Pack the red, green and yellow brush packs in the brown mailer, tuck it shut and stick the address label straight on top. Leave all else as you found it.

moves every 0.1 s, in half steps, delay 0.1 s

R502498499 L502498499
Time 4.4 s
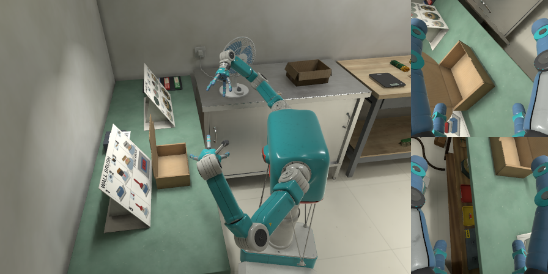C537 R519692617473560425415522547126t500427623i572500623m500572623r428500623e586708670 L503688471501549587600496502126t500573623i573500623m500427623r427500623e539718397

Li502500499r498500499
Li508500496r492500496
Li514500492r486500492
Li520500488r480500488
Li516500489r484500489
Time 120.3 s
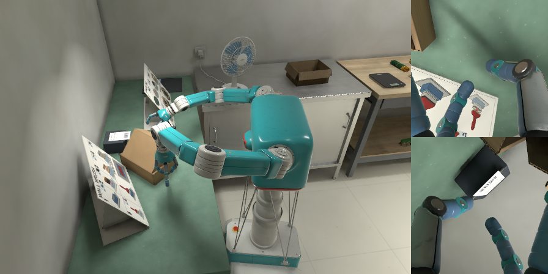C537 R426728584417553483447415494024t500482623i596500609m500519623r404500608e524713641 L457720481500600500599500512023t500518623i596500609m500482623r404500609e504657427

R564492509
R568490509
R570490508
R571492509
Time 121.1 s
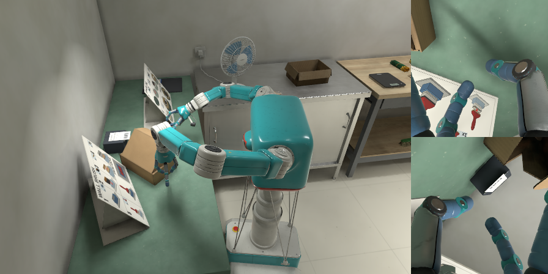C537 R454726588417553484447415494024t500482623i596500609m500519623r404500608e538712656 L457720481500600500599500512023t500518623i596500609m500482623r404500609e504657427

R539496504
R519496501
hold
hold
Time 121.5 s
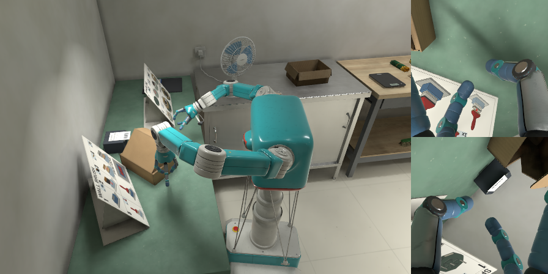C537 R460725589417553484447415495024t500482623i596500609m500519623r404500608e541711658 L457720481500600500599500512023t500518623i596500609m500482623r404500609e504657427

hold
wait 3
R504496498
hold
R502496499
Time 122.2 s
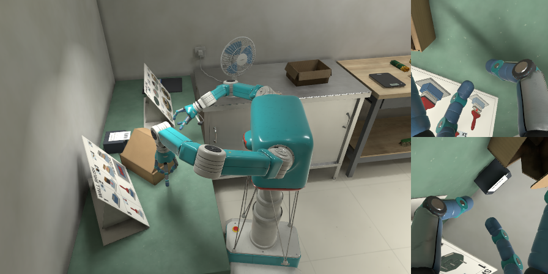C537 R461725589417553484447415494024t500482623i596500609m500519623r404500608e541711658 L457720482500600500599500512023t500518623i596500609m500482623r404500609e504657427

hold
hold
R500500496502496499500t500497500m500503500 L506494506501500506500t500503500m500497501
R498502492502494499500 L510492510502500512500
R494504485502490499500t500497500 L517488518504502520500m500497500
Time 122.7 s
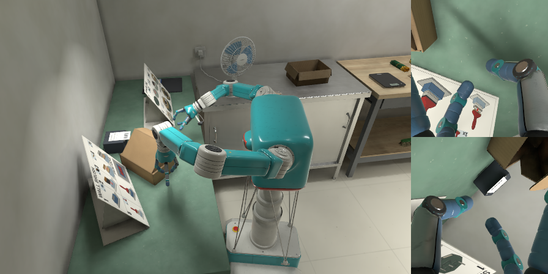C537 R460726588417553482447416493027t500480623i596500609m500520623r404500608e541711658 L458719483496600501599504512027t500520623i596500609m500480623r404500609e505656426

R490506478502486499500 L521486525505502527500
R486510474502482499500 L525482530506502533500e524474485
R483514468502478499500 L526482531507504535500e524472489
R483516464504476498500 L527480533507504535500
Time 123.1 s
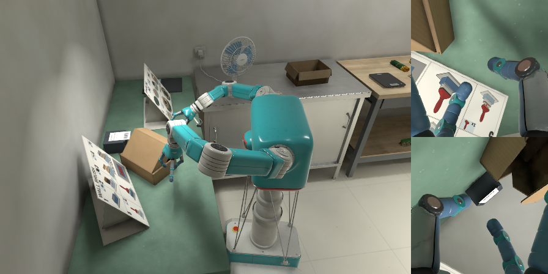C537 R457729582421555472448416485030t500478623i596500609m500522623r404500608e538712656 L462716489473596505596526510029t500521623i596500609m500478623r404500609e509651423

R482516462504474498500 L527482533507502535500
R481514465504474498500 L527482533507502535500
R481516465504474498500 L527482533507504535500
R480514463504476498500 L526482531506504536500
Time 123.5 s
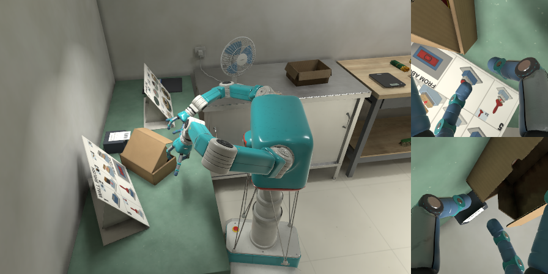C537 R453733574429557459450418472030t500478623i596500609m500522623r404500608e534711653 L466712496449585511586550510030t500521623i596500609m500478623r404500609e512647423

R480516463504476498500 L526484531507504537500
R480516463504474498500 L527484533508504536500
R481516465504474498500 L527484533507502535500
R481514465504476498500 L524484532507502535500e487490539
